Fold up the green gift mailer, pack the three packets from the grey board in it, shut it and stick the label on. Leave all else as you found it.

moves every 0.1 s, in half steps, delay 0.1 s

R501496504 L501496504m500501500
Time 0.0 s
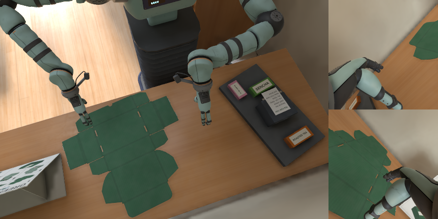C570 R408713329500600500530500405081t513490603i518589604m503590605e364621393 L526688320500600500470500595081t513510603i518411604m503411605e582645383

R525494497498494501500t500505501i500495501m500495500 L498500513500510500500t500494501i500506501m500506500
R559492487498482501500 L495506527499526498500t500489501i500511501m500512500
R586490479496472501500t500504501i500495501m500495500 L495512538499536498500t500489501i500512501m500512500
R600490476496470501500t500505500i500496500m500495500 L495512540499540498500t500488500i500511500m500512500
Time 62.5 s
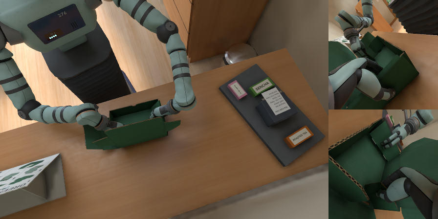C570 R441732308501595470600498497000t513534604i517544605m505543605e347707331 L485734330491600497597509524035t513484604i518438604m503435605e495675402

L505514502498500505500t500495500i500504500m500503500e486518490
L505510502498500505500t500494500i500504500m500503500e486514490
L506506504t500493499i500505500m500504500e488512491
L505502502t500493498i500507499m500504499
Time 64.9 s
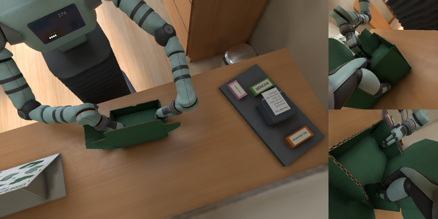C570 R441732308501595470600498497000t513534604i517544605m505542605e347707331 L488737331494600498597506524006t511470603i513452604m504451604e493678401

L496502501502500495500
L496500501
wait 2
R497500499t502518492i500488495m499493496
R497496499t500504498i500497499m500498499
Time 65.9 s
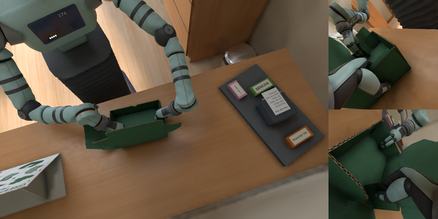C570 R441731307500595470600499497001t513532604i517546605m504544605e348706330 L488738330496600499597504524006t512470603i514452604m504451604e493678401

R494458507503490501500t500494500i500507500m501508500
R490440514507482502500t500487500i500512500m500513500
R476450534510476503500i500511500m499512500
R459470551510472503500t500492500m499509500
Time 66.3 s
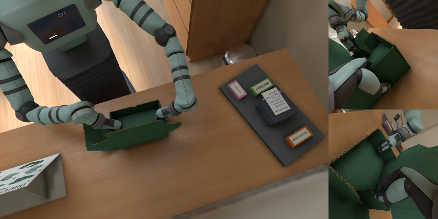C570 R440723309502596473600499504013t513526604i517552605m505551605e348703327 L488738331496600499597504524006t512469603i514452604m504451604e493678401

R454490555509474501500
R460506549509480501500m499502500
R476508528
Li503518492
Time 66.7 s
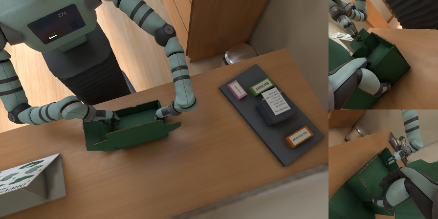C570 R432720320505598479598500522028t513519604i517560605m504560605e340704326 L488738331496600499597504524006t512469603i514452604m504451604e493678401

R499500503
hold
hold
hold
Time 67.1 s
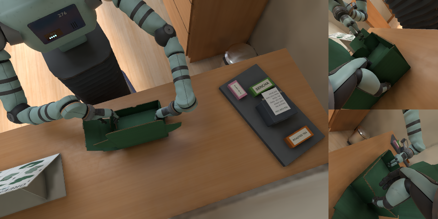C570 R431721321505598480597500523029t513518604i517560605m503560605e339704326 L488738330496600499597504524005t512469603i514452604m504451604e493678401

L498496505
L498494505
hold
L499496503
hold
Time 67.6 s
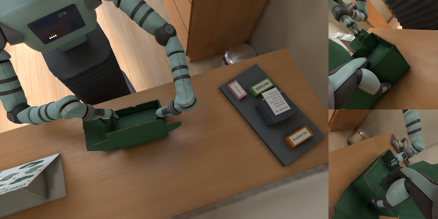C570 R431721321505598480597500523029t513518604i517560605m503560605e339704326 L488738331496600499597504524005t512469603i514452604m504451604e493678402

hold
R499512496500496500500t500505500i500495500m500495500 Lt503479491i503516493m499504498
R500528489498492501500 Lt503481492i503515494
R500536494t500505500i500495500m500495500 Lt503482493i502514495m500503499
R497538499t500504500i500494500m500495500 Lt502483493i500511495m500502499
